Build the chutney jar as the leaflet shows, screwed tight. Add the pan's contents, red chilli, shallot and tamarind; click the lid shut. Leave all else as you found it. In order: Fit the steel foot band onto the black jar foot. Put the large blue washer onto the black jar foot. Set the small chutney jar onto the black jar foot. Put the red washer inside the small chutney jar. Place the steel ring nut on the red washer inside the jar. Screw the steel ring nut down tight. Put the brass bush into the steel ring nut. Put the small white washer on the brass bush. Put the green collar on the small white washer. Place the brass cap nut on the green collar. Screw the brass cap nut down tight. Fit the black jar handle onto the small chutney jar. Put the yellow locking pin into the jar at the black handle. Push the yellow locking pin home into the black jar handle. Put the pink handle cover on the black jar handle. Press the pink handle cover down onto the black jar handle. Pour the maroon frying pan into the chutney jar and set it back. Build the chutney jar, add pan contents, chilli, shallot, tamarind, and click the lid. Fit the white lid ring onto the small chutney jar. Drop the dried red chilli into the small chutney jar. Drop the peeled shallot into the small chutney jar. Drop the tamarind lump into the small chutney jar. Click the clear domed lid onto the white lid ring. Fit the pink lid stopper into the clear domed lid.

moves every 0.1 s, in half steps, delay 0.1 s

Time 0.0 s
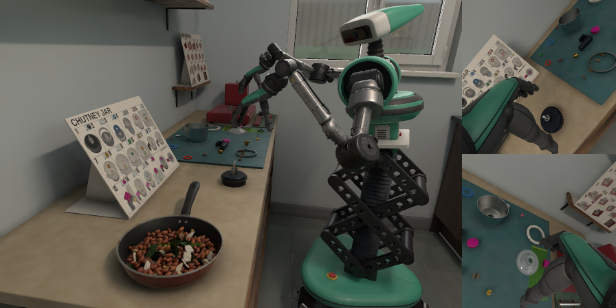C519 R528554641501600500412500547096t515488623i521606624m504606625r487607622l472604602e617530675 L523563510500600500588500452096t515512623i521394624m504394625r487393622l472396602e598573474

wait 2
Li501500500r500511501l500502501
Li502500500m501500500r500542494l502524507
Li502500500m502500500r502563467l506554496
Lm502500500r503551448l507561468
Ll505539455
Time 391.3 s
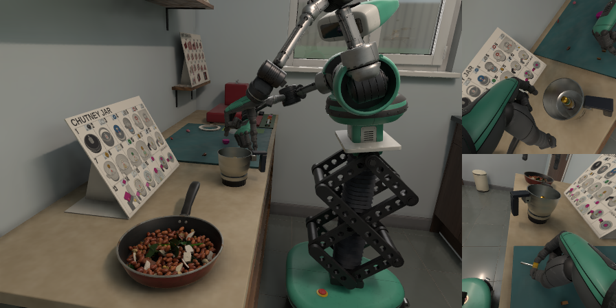C519 R526600554528591468440491421001t515535625i516559626m507543569r490541561l479540555e579558656 L511568491500600500581500442060t515504624i515402625m507457574r490460566l479460560e577460507

R493464436470540525500t501508498i501494498m500501498r499500499l500500499
R494462432470540527500t501509498i501493498r499501498
R494462430470540527500i501492498m500501498l500501498
R494462432470540527500t501510497i501491497m500500497r500501498
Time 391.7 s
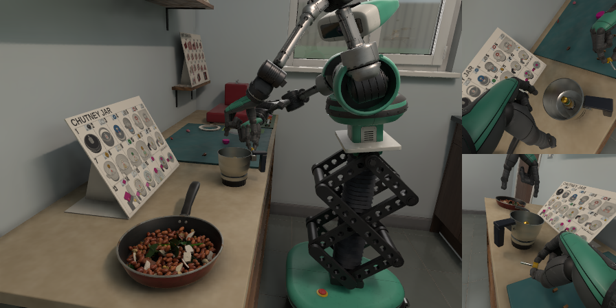C519 R524591540499584446424464445001t516535625i516559626m507544567r490541560l479540554e583566654 L511568491500600500581500442060t515504624i515402625m507457574r490460566l479460560e577460507

R493462434470540527500m500500497r500501498l500501498
R491468439472540524500r500501498
R494492452481526516500m500500498r500501498
R497520466493512507500
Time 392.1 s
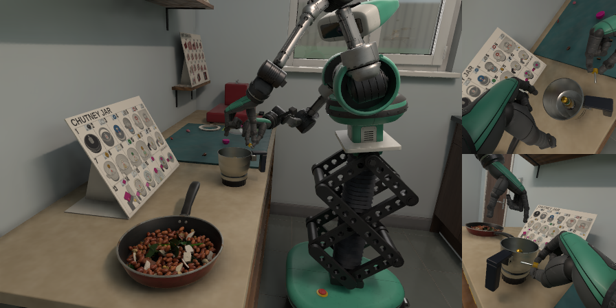C519 R521583526469568434422442477001t516536625i516559625m507545564r490543557l478541552e596589634 L511568491500600500581500442060t515504624i515402625m507457574r490460566l479460560e577460507

R500538476t501508498i501492498l500500499
R503540484t501505499i501495499m500500501r500500501l501500500
R501526492m500500503r500499502l501499502
Rm500500504r500499503
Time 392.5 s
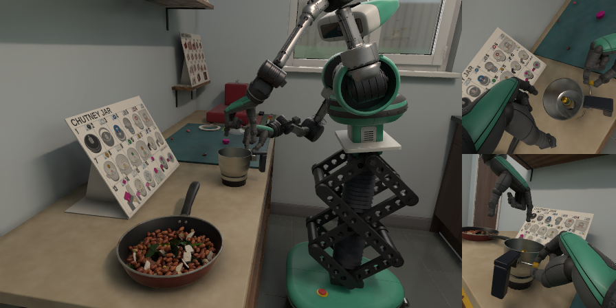C519 R521589520464565433422440483001t516535625i516559626m507545563r490543556l478542551e603594625 L511568491500600500581500442060t515504624i515402625m507457574r490460566l479460560e577460507

Rl500499502
hold
hold
hold
R502498498500502500500
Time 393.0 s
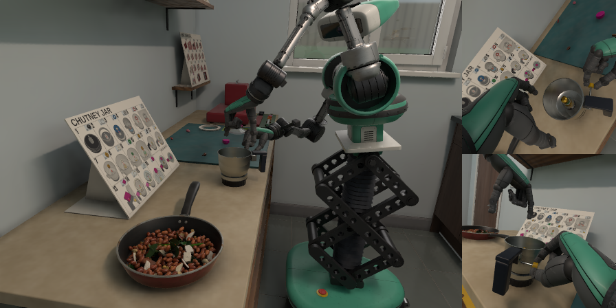C519 R521590520464565433422439483002t516535625i516560626m507545567r490542559l478540554e603594625 L511568491500600500581500442060t515504624i515402625m507457574r490460566l479460560e577460507

R502494498498502500500m500499501r500499501l501500501
R500492498498502500500
R502496494
R503498492
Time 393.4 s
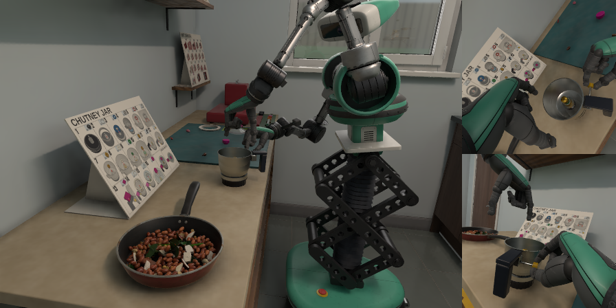C519 R521589519463565433422439485001t516535625i516560626m507544568r490541560l479540555e604595624 L511568491500600500581500442060t515504624i515402625m507457574r490460566l479460560e577460507

R503500490
R501500490
R501500490
R503498490
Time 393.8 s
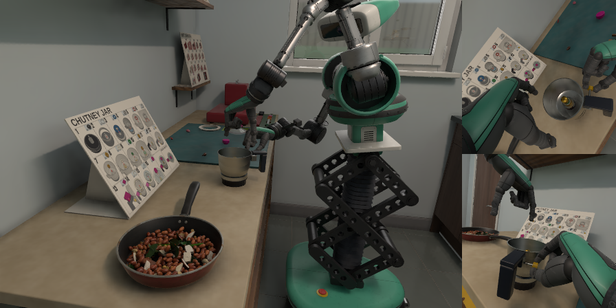C519 R521589517463565433422439485001t516535625i516560626m507544568r490541560l479540555e604595622 L511568491500600500581500442060t515504624i515402625m507457574r490460566l479460560e577460507

R503498490
R503500494
R502500496
hold
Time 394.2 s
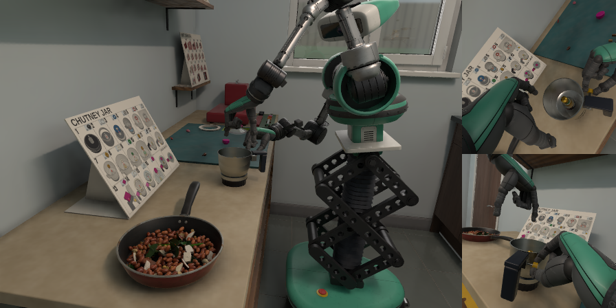C519 R522589515463565433422439485001t516535625i516560626m507544568r490541560l479540555e604595620 L511568491500600500581500442060t515504624i515402625m507457574r490460566l479460560e577460507

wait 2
Rt500503499i500497499
Rt500501500i500499500
Rt500499500i500501500
Rt500498500i500502500
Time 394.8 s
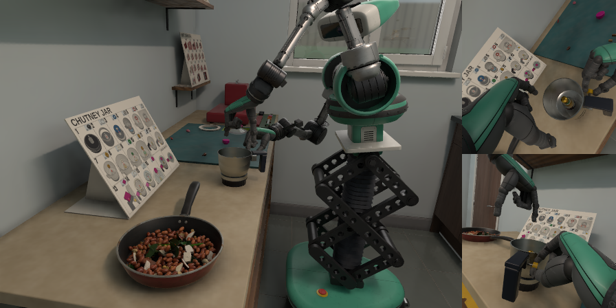C519 R522589515463565433422439485002t516535625i516560626m507544568r490541560l479540555e604595620 L511568491500600500581500442060t515504624i515402625m507457574r490460566l479460560e577460507

Rt500498500i500502500
Rt500497500i499503500
Rt500495500i500504500m500500502r500500502l500500502
Ri499503499r500499503
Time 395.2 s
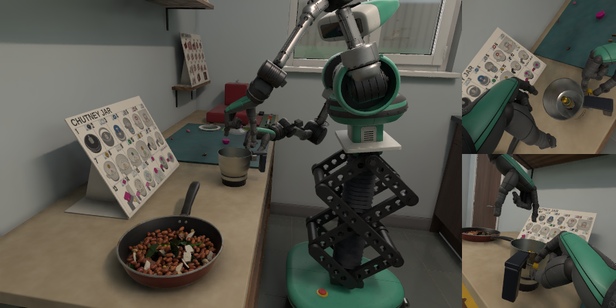C519 R522589515463565433422439485005t516532625i516562626m507544568r490541560l479540555e604595620 L511568491500600500581500442060t515504624i515402625m507457574r490460566l479460560e577460507

Rt499498499m499501503r500499504l500500503
Ri499503500m499500502
Rm500500502r500500502
Rm500500502l500499501
Rm500500502r500500501
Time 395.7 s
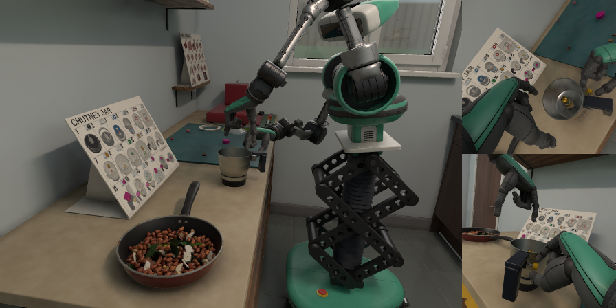C519 R522589515463565433422439485010t515529624i515564625m506544572r490540565l478539559e604595620 L511568491500600500581500442060t515504624i515402625m507457574r490460566l479460560e577460507

Ri499503500m500500502
R498500506m500500502l501500501
R497500514i499503501
R497502518i500502501
R503506518i500499500
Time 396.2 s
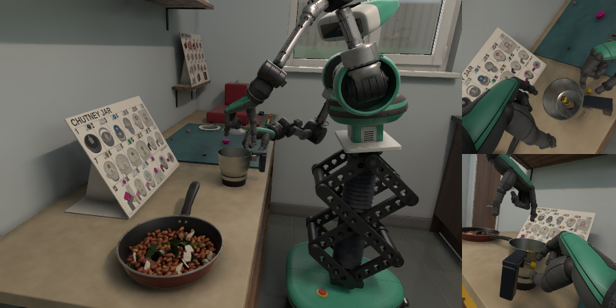C519 R522589517463565433422439485011t515529624i515567626m506544574r490540566l479539559e604595621 L511568491500600500581500442060t515504624i515402625m507457574r490460566l479460560e577460507

R511512511
R516514505
R514512501i500498500
Ri500499500
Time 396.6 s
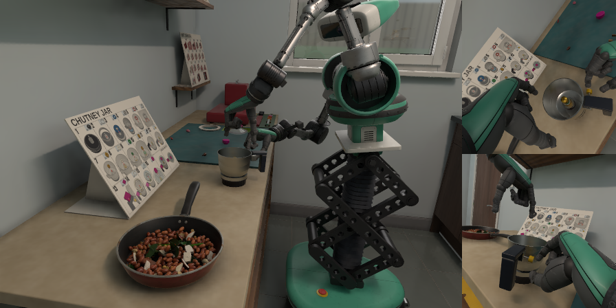C519 R524592519463565433422439485011t515529624i515566625m506544574r490540566l479539560e607596623 L511568491500600500581500442060t515504624i515402625m507457574r490460566l479460560e577460507

hold
hold
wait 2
R502500496
R503500492
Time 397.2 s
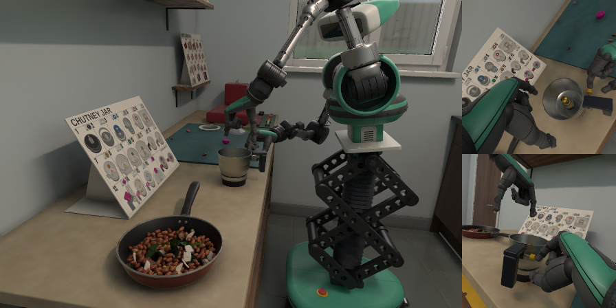C519 R524592519463565433422439485010t515529624i515565625m506544574r490540566l479539560e608596623 L511568491500600500581500442060t515504624i515402625m507457574r490460566l479460560e577460507

R503500490
R503500490
R503500490
R503498490
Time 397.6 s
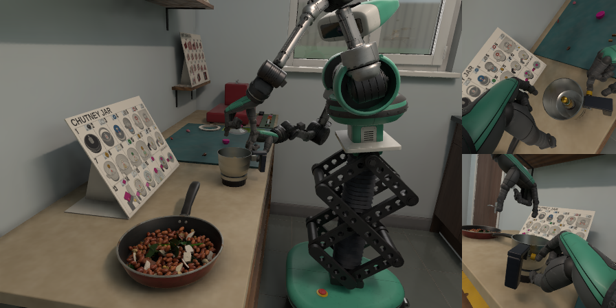C519 R525592517463565433422439485010t515529624i515565625m506544574r490540566l479539560e609597621 L511568491500600500581500442060t515504624i515402625m507457574r490460566l479460560e577460507

hold
R502500496
hold
hold
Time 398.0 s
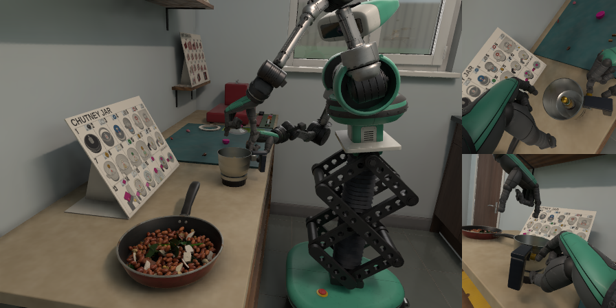C519 R525592516463565433422439485010t515529624i515565625m506544574r490540566l479539560e609597620 L511568491500600500581500442060t515504624i515402625m507457574r490460566l479460560e577460507

hold
Ri500499500
hold
hold
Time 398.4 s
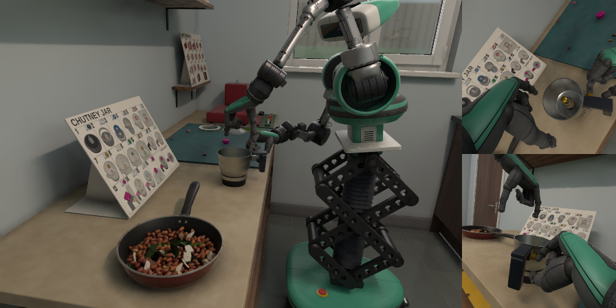C519 R525592516463565433422439485010t515529624i515565625m506544574r490540566l479539560e609597620 L511568491500600500581500442060t515504624i515402625m507457574r490460566l479460560e577460507

hold
R501494516
R501488538
R497488564504496500500e484478576
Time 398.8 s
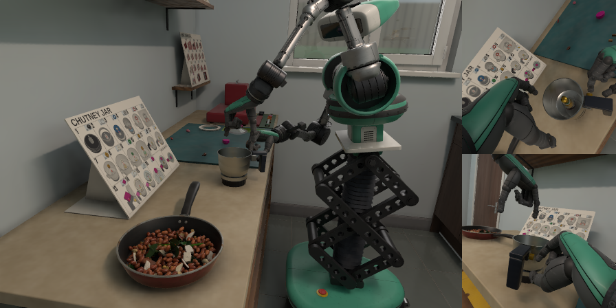C519 R525591518463565433422439485010t515529624i515565625m506544574r490540566l479539560e609597621 L511568491500600500581500442060t515504624i515402625m507457574r490460566l479460560e577460507

R495492587508492499500e470460605
R491494605514486497500e462438627
R487496613518484497500e463414637
R486496618520482498500
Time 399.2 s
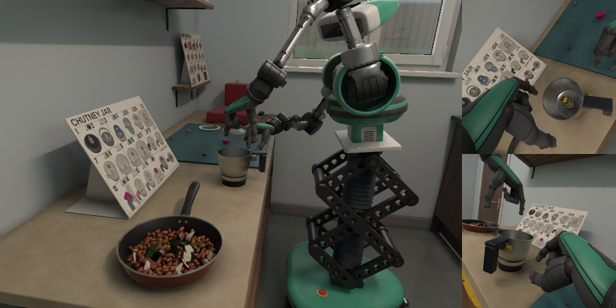C519 R524590537468570436423441475010t515529624i515565625m506544574r490540566l479539560e604589641 L511568491500600500581500442060t515504624i515402625m507457574r490460566l479460560e577460507

R488496619520482498500
R490496619520482496500
R489496615520482496500
R488496593516486497500e499384560
